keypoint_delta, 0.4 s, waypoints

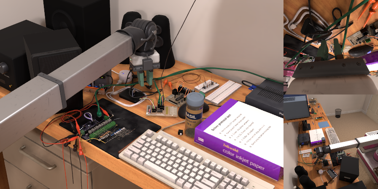R 17 845 1424, 4 99 -14, 96 0 27, 19. Camera 1661, 0 53 84, 100 -1 0

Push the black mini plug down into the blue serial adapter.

R501529500499499501499499500
